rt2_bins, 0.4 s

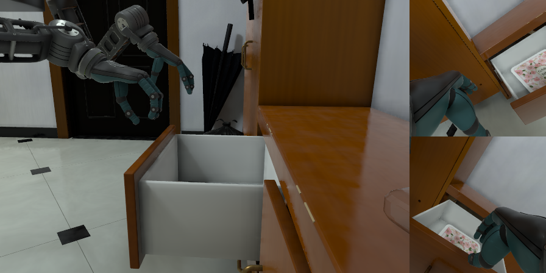R 428 -225 499, 31 -2 -95, 95 -9 31, 31, tips 15 24 125, 21 70 125, 4 70 125, -13 70 121. L 459 23 529, 0 0 -100, -100 0 0, 96, tips 15 12 123, 21 -106 124, 4 -106 125, -13 -107 122. Camera 557 -902 625, 1 97 -25, 100 -1 0

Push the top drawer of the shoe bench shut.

0 103 136 80 122 76 128 174 128 128 128 128 128 128 128 128 128 128 128 128 128 128 128 128 128 128 0 128 128 128 128 128 128 128 128 128 128 128 128
